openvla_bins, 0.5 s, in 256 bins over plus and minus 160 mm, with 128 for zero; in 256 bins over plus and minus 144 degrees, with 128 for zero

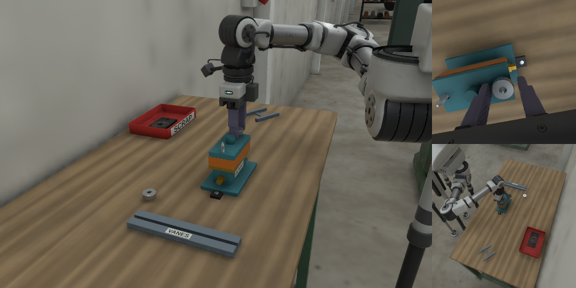R 51 -36 829, 2 90 43, 39 -40 83, 40. Base. Camera 1316, -2 -90 -43

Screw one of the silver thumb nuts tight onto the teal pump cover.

128 128 128 128 128 128 0 128 128 128
